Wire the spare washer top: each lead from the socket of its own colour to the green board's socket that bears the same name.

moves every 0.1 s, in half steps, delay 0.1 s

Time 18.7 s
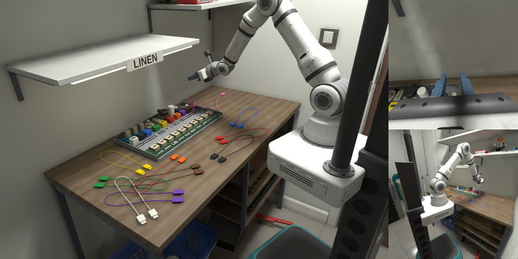C528 R489610610428538557560495580030e569517530

R500540500e500542500
R499540498e500542500
R499538498e500540500
R500532500e501536498
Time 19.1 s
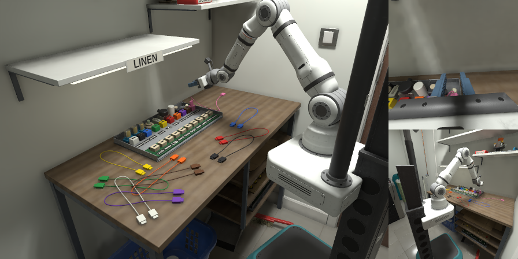C528 R488619610427538557560495580030e569526530

R500520500e505526495
hold
hold
hold
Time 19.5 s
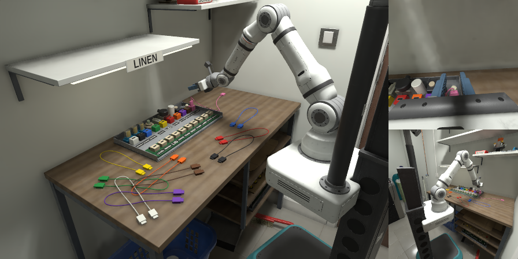C528 R488621610427538557560495580030e570529529

hold
hold
R519494503500502500500
R541490506503502497500
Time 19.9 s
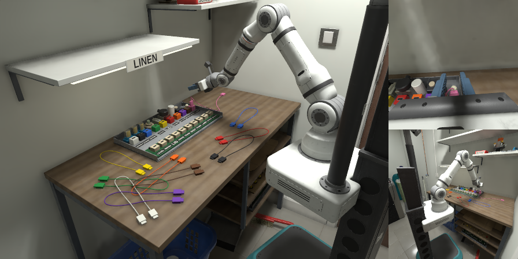C528 R490621611428538558561495579030e571529529

R565494510515490486500
R580504514526476474500
R583512517534466466500
R576512515542458462500
